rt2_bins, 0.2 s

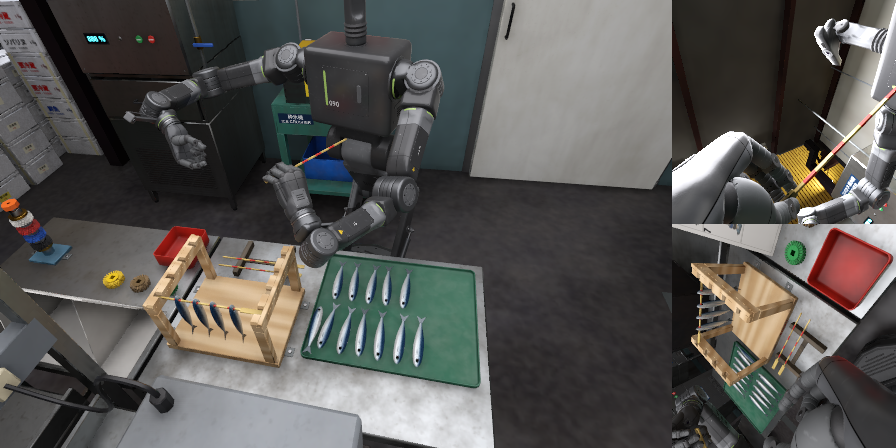R 450 -255 309, -4 100 5, 38 6 -92, 16, tips 15 25 124, 15 69 125, 7 43 74, -10 40 66, -22 39 59. L 456 24 331, -40 -90 -17, 25 7 -97, 0, tips 16 -39 124, 22 -54 125, 4 -51 125, -12 -47 122, -28 -49 109. Base. Camera 1037 560 876, -61 -41 -68, -50 86 -7

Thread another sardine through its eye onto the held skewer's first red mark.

0 128 128 128 128 128 128 212 128 128 128 128 128 128 128 128 128 128 128 128 128 128 128 128 128 128 128 128 128 255 128 128 128 128 128 128 128 128 128 128 128 128 128 128 128 120 156 127
